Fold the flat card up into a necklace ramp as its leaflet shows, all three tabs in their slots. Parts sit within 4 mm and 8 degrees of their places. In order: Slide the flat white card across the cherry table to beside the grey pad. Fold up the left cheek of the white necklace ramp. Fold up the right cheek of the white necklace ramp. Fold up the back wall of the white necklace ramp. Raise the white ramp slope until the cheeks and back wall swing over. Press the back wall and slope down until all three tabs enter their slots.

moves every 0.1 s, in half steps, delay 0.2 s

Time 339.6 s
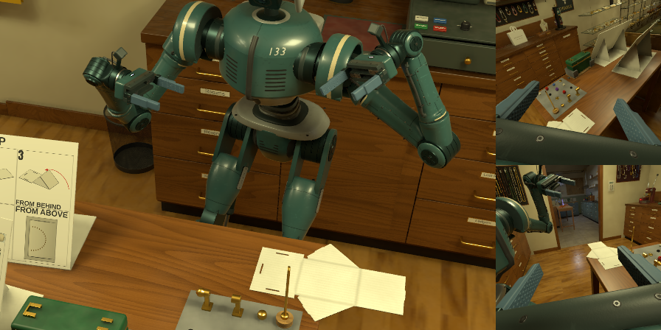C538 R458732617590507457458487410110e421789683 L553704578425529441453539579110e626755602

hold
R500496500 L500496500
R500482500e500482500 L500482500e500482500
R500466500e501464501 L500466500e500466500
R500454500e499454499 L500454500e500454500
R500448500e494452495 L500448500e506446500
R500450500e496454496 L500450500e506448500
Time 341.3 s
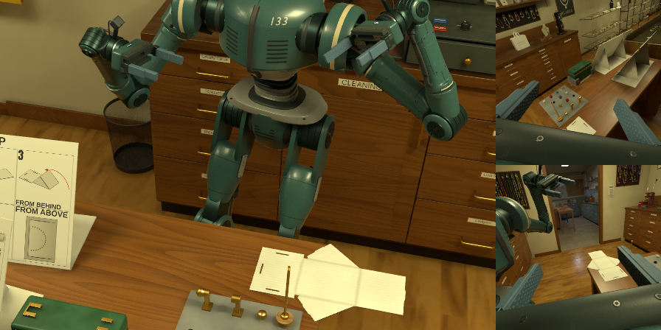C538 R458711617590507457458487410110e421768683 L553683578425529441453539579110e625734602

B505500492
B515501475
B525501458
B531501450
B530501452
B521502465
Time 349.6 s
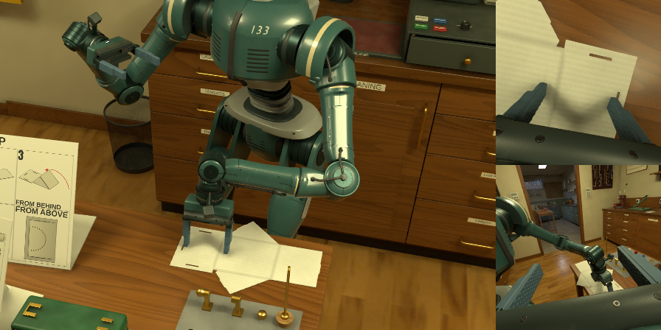C538 R441711616581507442443487419110e416768687 L479799554494596474403500524090e558756566

L449508516e449494500
L448508513e449486497
L450508512e449490500
L451508516501498499500
L451508516
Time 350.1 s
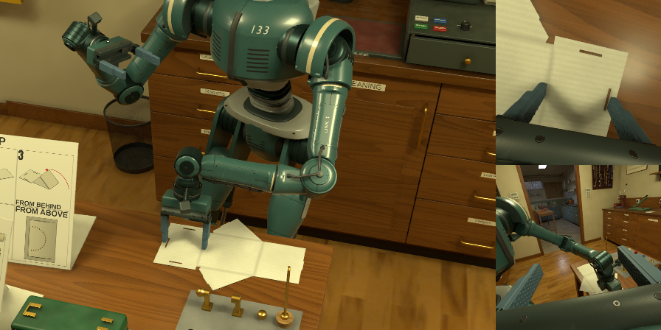C538 R441711616581507442443487419110e416768687 L465799558494596474403500524090e545753565

L455508511
L467508510
L478508507
L489508503
hold
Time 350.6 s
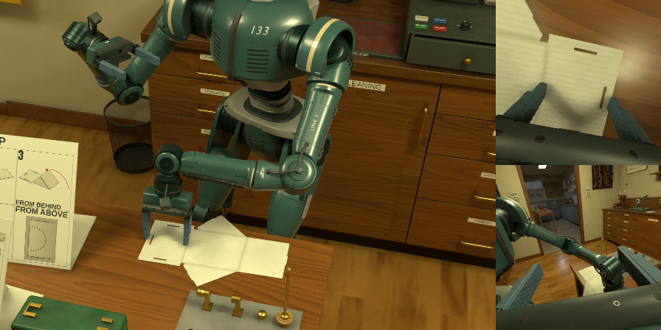C538 R441711616581507442443487419110e416768687 L454798561494597475403500523090e533752568

hold
R499500499500500500460 L507488498e508486488
R499500499500500500460 L521470494e521474473
R500500500500500500460 L554464484e553478467
R501500501500500500460 L588478479500498500500
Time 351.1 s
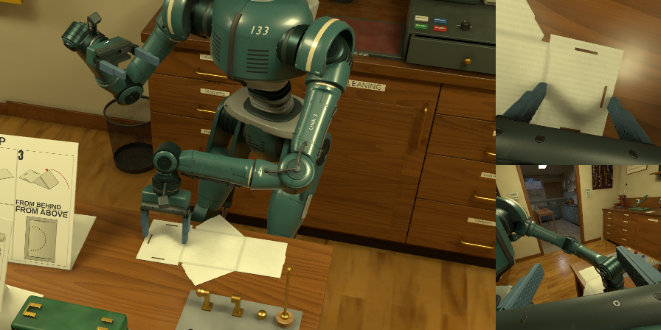C538 R441711615581507442443487419102e416768687 L455797561494597475403500523090e532751567

R503500500500500500460 L603488474
R500500500500500500460 L606498474500498500500
R500500500500500500460 L602514475500496500500
R501502499500500500460 L591528479
R502510494501500501460 L556532485
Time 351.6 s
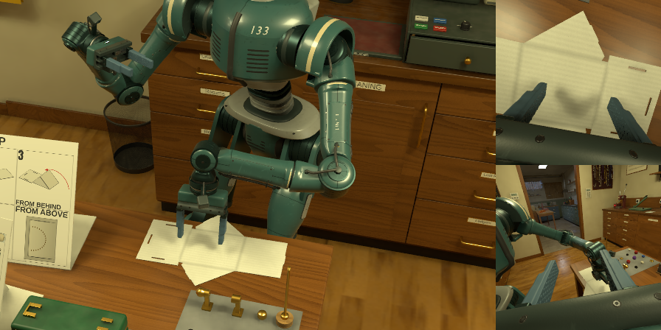C538 R441711616581507442443487419057e416768687 L479793555494597474402500521090e555748560

R505520486504500504460 L518530495
R508536473507502507465 L493518502
R516552461509502508500 L482508505
R522572445513502512500 L468508509
R526586435515502516500 L457508513
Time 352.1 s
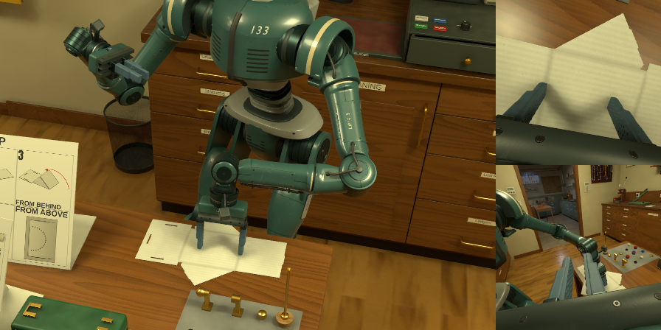C538 R443716611581512442443488419012e417768686 L488799553495597474402500520090e567748561

R527592430517502517500e514506478 L461508511
R527596430518504519500e515506474 L474504509
R528596429518504519500e512504471 L485486505
R527594428518504519500e511500464 L493466505500500500460
R527594430520504520500e512498460 L500458518503502505460
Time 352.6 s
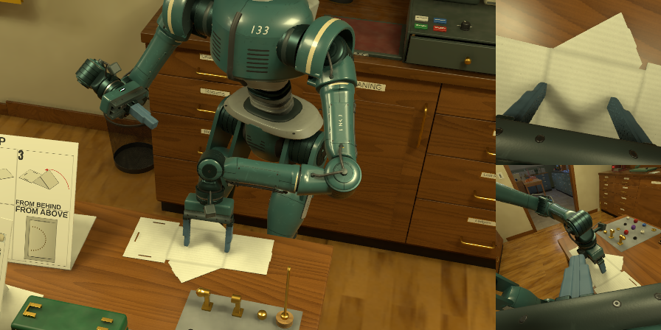C538 R450740593576532444443492418000e420770682 L480799555495597475402500520090e559749562

R527596430521504521500e513496455 L506462535509506511460
R527596430521504521500e515494449 L508468545512508513460
R527594430520506523500e518492446 L507468544509506514460
R526592432520506523500e521488441 L507468544509506514460
R523588435521504521500e523484438 L507470544511506512460
